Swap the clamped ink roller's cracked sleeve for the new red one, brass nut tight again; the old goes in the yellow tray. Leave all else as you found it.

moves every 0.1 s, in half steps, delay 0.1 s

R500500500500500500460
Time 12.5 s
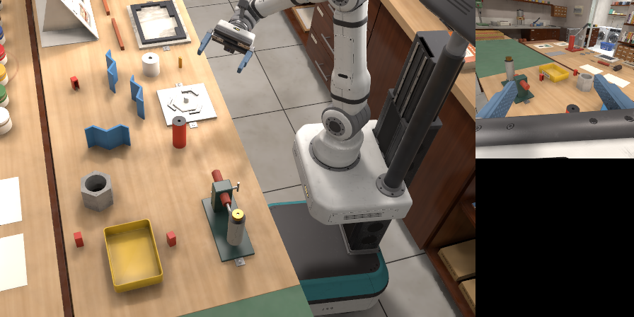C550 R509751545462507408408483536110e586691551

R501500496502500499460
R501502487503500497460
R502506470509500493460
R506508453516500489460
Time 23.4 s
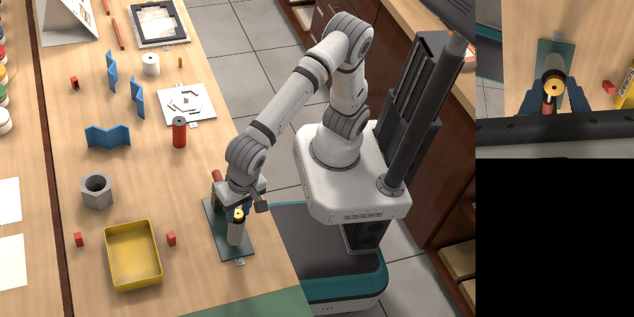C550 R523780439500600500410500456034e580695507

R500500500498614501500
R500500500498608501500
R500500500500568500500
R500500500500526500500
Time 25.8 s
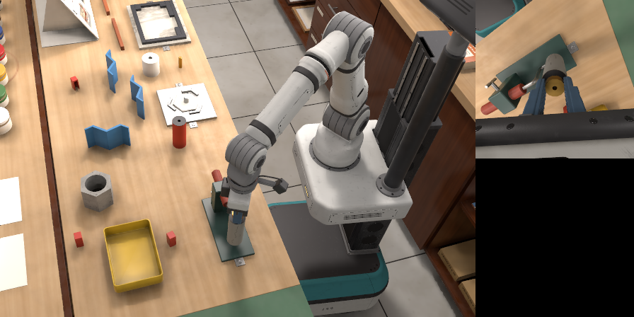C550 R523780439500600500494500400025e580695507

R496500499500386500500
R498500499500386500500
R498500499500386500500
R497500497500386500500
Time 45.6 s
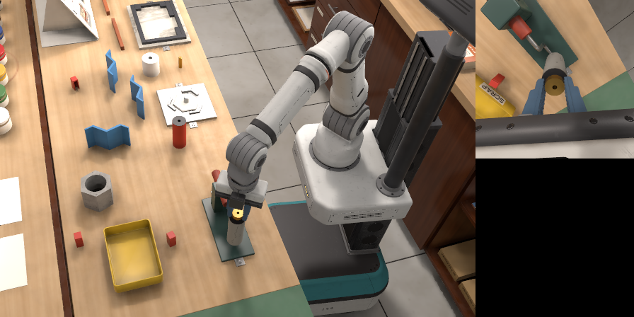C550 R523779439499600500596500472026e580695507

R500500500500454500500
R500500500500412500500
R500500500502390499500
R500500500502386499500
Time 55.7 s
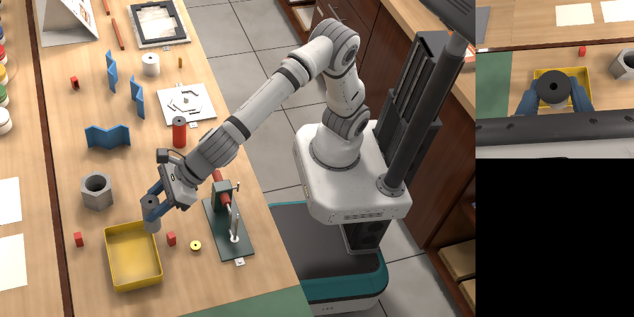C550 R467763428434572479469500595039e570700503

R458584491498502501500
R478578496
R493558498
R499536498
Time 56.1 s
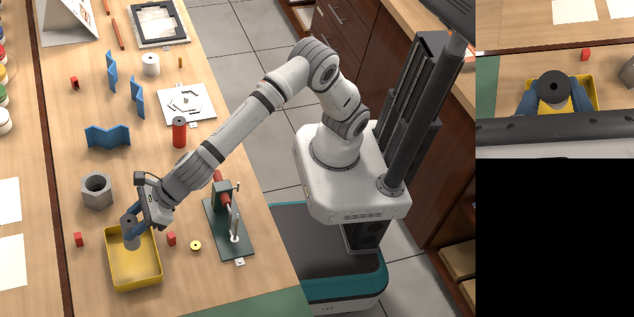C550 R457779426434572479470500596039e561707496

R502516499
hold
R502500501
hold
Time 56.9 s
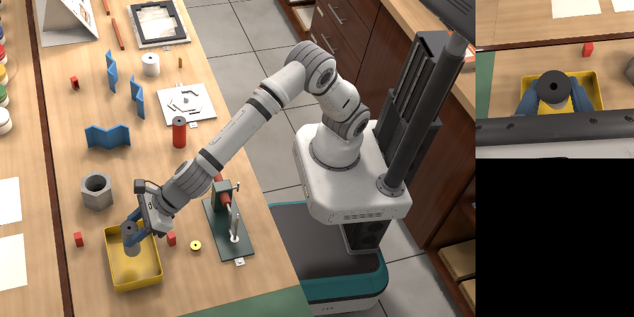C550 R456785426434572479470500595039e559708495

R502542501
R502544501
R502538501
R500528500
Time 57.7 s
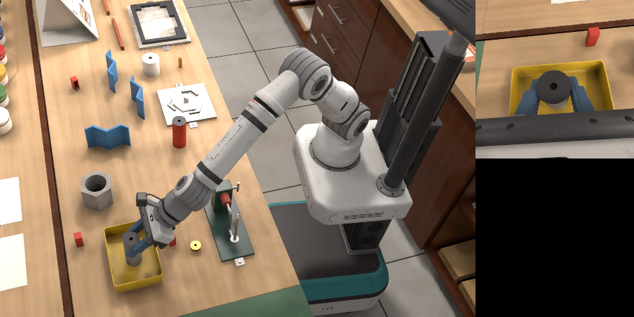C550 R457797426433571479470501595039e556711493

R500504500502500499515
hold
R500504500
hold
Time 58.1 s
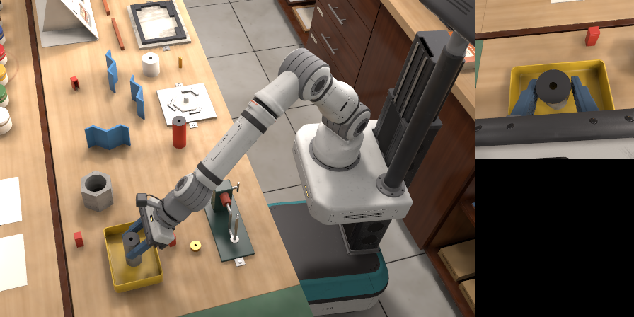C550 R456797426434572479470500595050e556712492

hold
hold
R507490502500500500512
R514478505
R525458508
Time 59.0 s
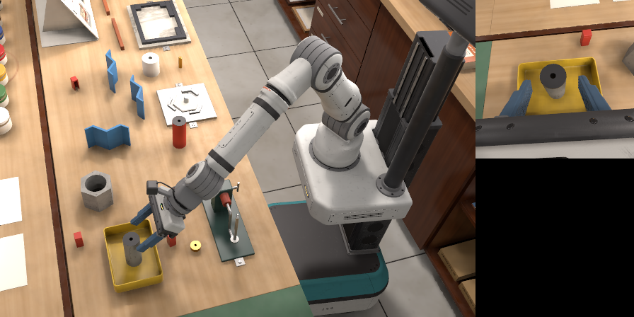C550 R464786429433572480471500596066e564704498

R520464596500520494500
R513478608500522494500
R514484610500524494500
R516488610501524496500
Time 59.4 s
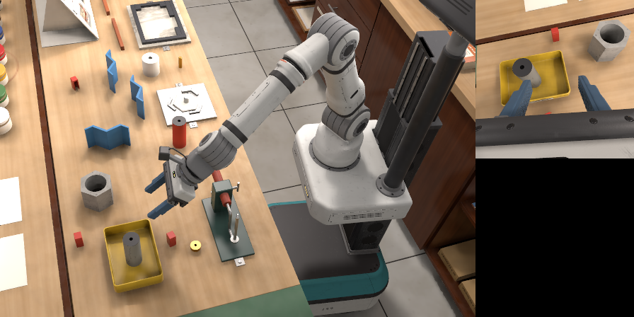C550 R470777451434574489485501599066e575695512

R516492610501524496500
R518494611501526498500
R520496611501526498500
R522502610502526499500
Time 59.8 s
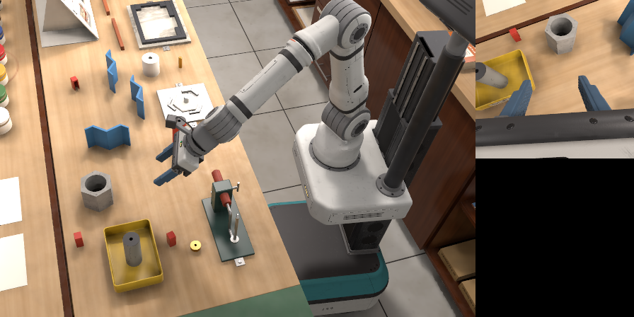C550 R473775471435576500501501600066e580692519

R522506610502526499500
R523508608502526499500
R525512607502524501500
R527516607502524501500
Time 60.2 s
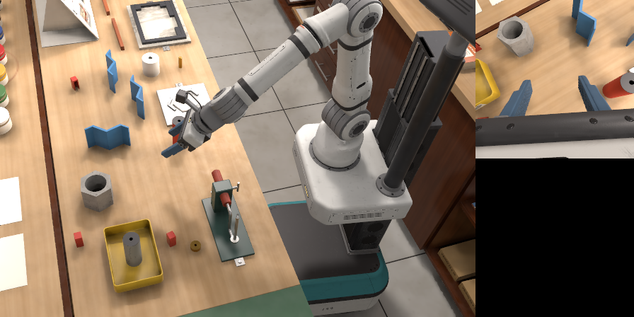C550 R478777497436576514521501598066e589689528

R528518602502524501500
R525518591503522503500
R522516573503518503500
R516512550501514502500
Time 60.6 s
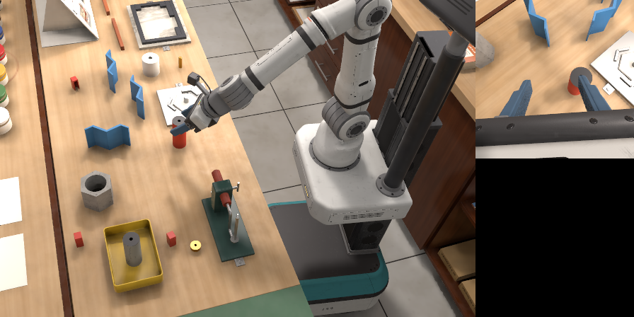C550 R484780515438575523535500594066e593689532

R508508531501508502500
R504502513
R502500506502502499500
hold
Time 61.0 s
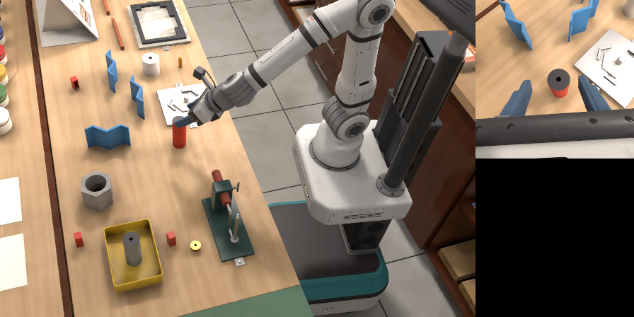C550 R486782523438574528541500591066e595688533

hold
R498508501500500500490
R495520504
R488538510
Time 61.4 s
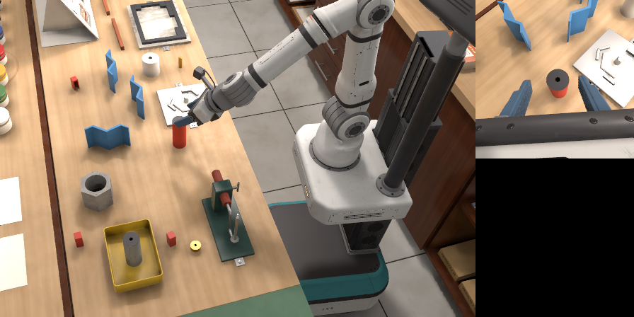C550 R486782523439574528542500591066e594688532

R483552513
R479558514
R478556512
R484542511
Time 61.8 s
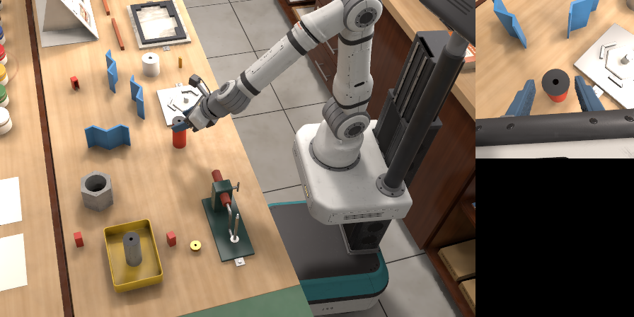C550 R482792525439574529542500591056e586690530

R489526507
R495512504
hold
hold
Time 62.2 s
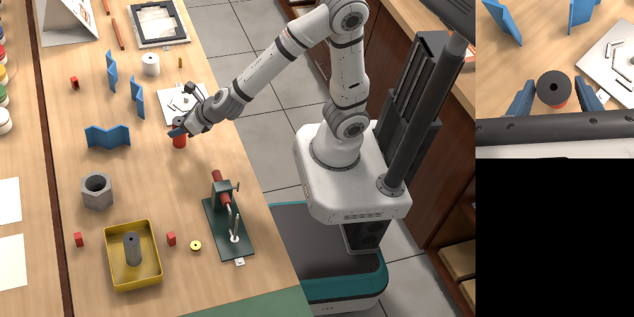C550 R480799527439574528542500591056e580691529

R500498500500500500460
R500498500500500500460
R500500500500500500460
R500500500500500500460
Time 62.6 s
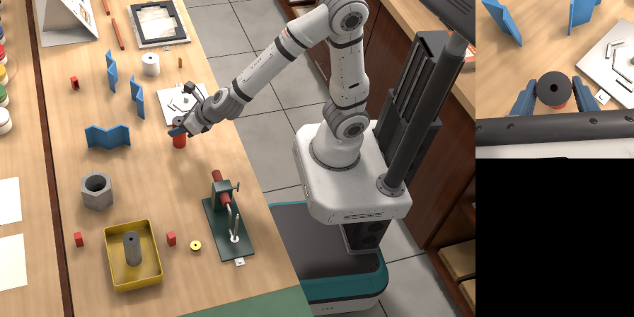C550 R480799527439574528542500591044e580691529

R500500500500500500460
hold
hold
hold
R500488500
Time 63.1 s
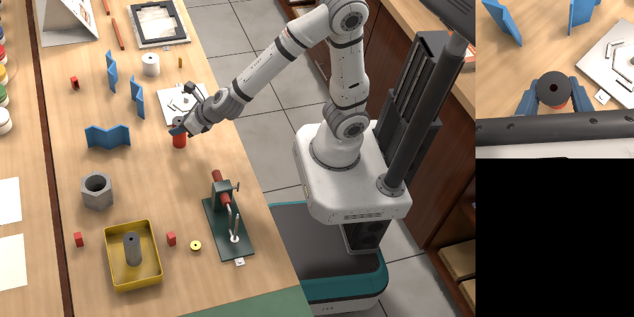C550 R480799527439574528542500591039e580691529

R500474500
R502448499
R502424499
R500402500
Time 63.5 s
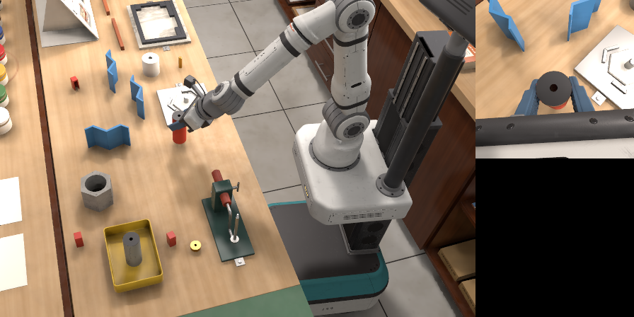C550 R480791527439574528542500591039e584690530

R501392498
R505390488499498498500
R512394474499492498500
R523412448499486496500
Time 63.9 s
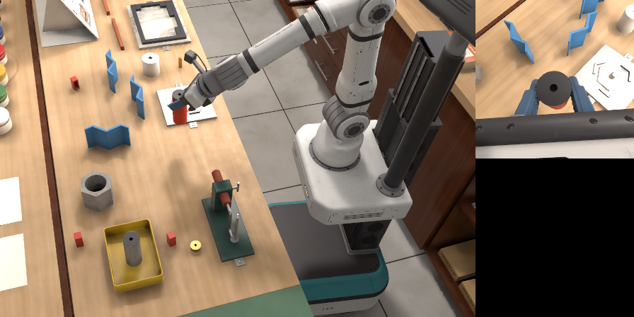C550 R481766524439574527539500592039e599688534

R535436424499480496500
R542464405499474496500
R547486398498472494500
R547498394498470494500
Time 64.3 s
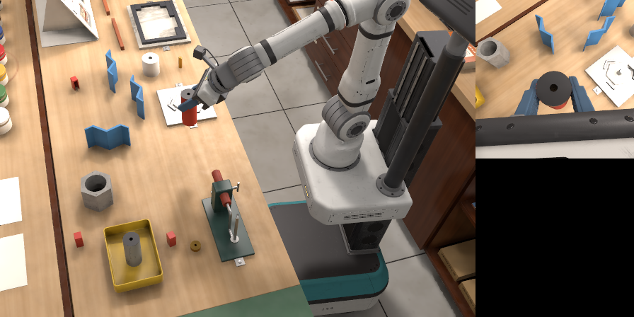C550 R488757509437576517526499597039e605688536

R547502392499470496500
R547502392498470499500
R547502394498470499500
R549502393498470499500
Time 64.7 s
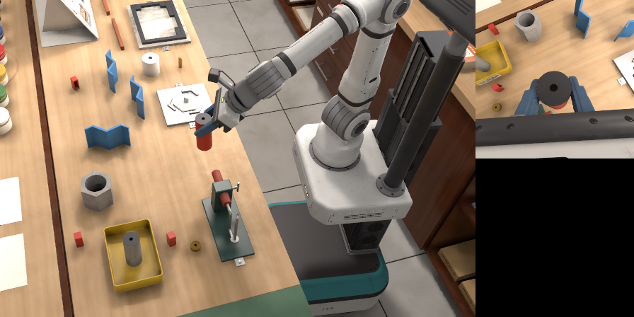C550 R499757484437578502502500600039e607688538

R549502391498470501500
R549500391499468502500
R547500392499470502500
R547502394497470503500
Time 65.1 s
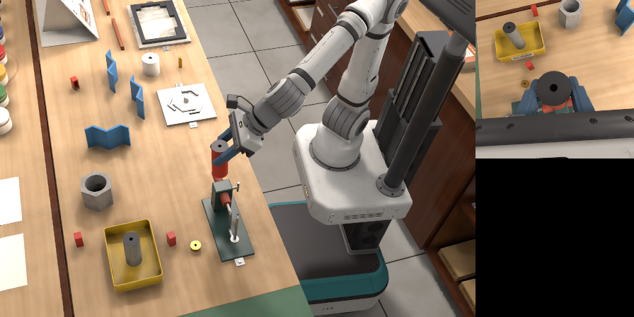C550 R510757461437577488481500598039e604688536

R547502394497470505500
R543500407498474507500
R535502424499478504500
R521510449499486502500
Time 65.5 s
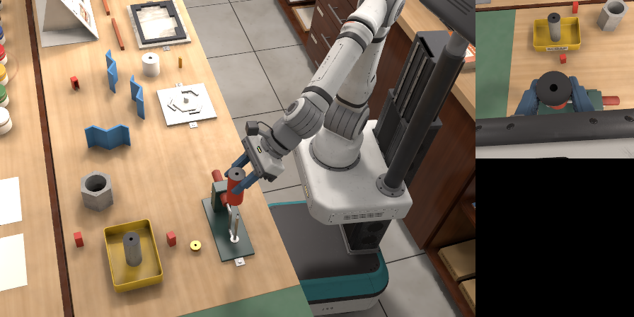C550 R518757444438575476464500593039e602688533

R511514472499492502500
R504512491
hold
hold
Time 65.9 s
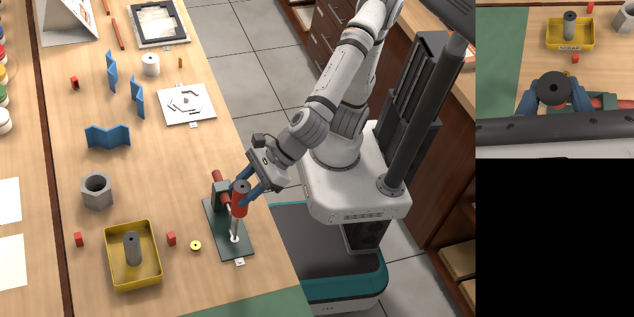C550 R520759438438574473459500591039e601688531

hold
R500504500
R498510499
R498514499
R498516499
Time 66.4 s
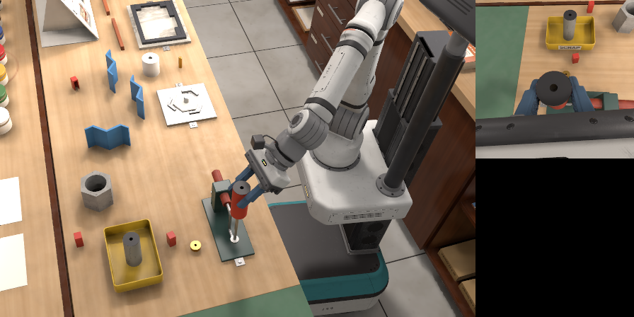C550 R520760438438574473459500591039e601688530

R500518500
R500520500
R500518500
R500514500
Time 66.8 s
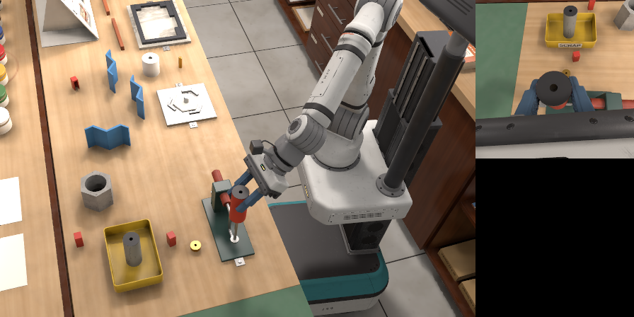C550 R519764438438574473459500591039e600688529

R500508500
hold
hold
hold
R500510500
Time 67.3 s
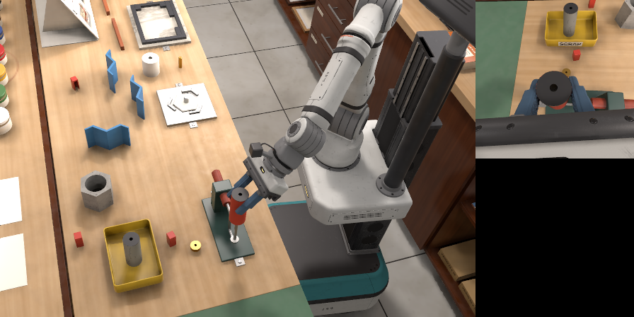C550 R519766438438574473459500591039e599688528

R501524502
R500546500
R502562499
R502574499
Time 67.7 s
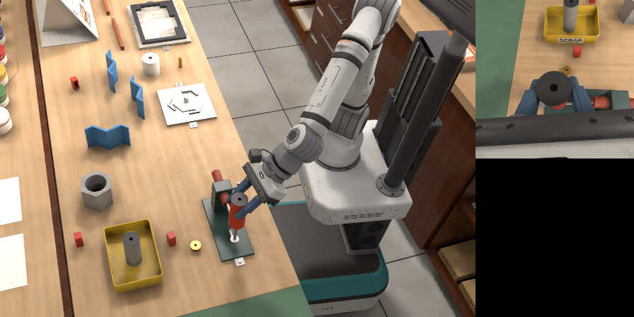C550 R519775438438574473460500591039e597689525

R502572501
R501560502
R500544500
R500528500
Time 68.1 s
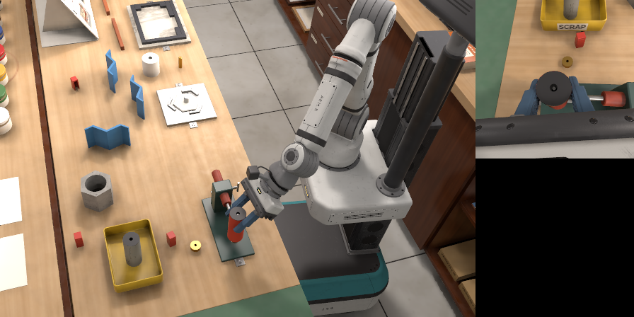C550 R520788438438574473459500591039e594690519

R502518499
hold
R501502502
hold
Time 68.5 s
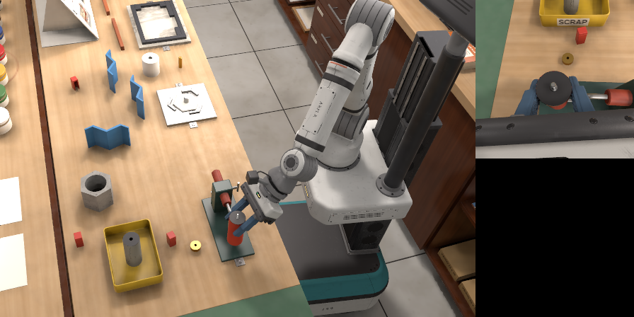C550 R520790438438574472459500591039e593690517

hold
R500502500500500500515
hold
hold
R500502500
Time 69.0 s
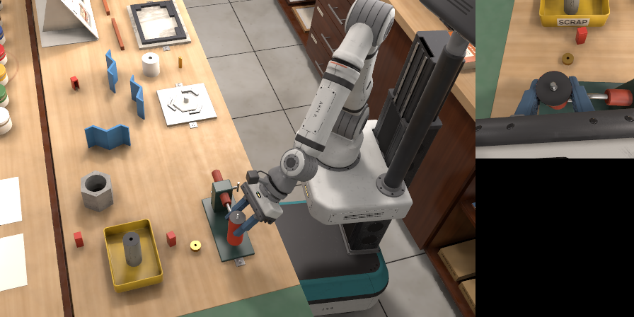C550 R520790438438573472459500591041e593690517

hold
hold
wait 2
R507490504500500500506
R517480508
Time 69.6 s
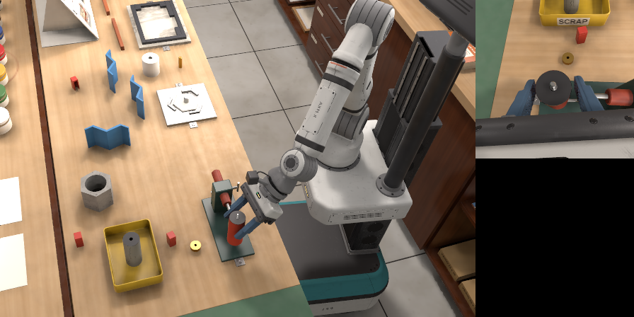C550 R520790438438574472459500591054e594690518

R531460514
R538446517501500498500
R526438518506500492500
R503444512510498483500
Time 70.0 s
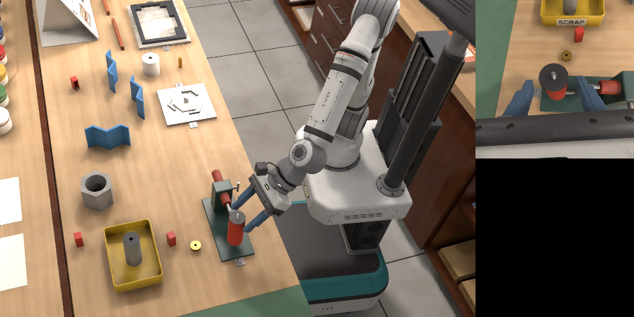C550 R525783441438574473459500591060e598689525

R462472498513496473500
R426496487516496469500
R407512480520494466500
R407516480520494466500
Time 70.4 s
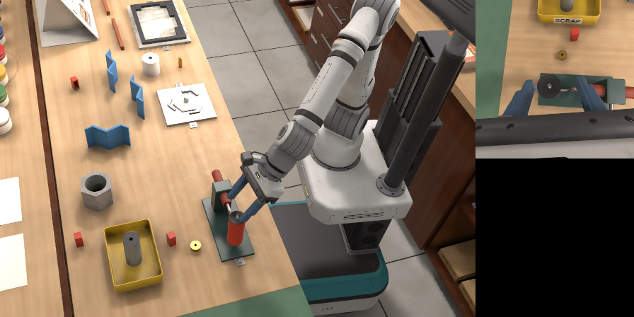C550 R519776441452585479458499591060e595689523

R419526483518494466500
R432542486518494466486
R450564491516494467500
R468582496514494469500
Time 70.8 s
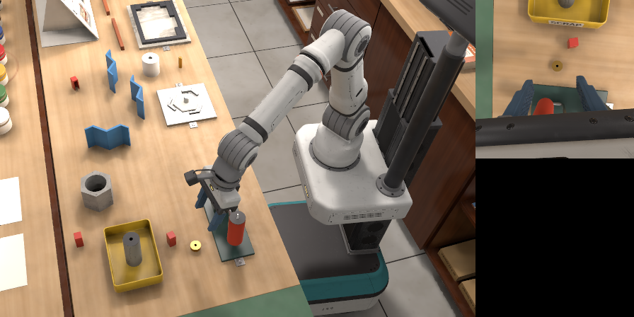C550 R500783437480597491453498588060e572699503

R487586499512496474500
R500576500509496479500
R504554501506498486500
R502534501504498493500
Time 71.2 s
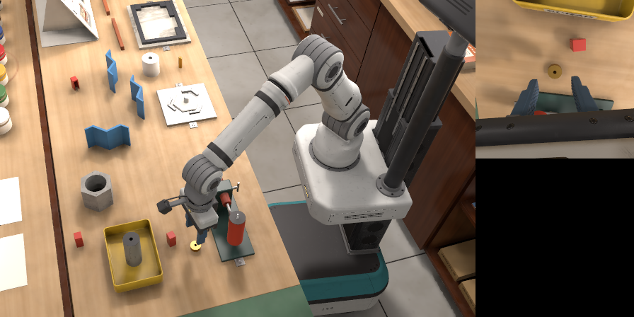C550 R498798437497600498450500586046e562706497

R502516501
hold
hold
hold
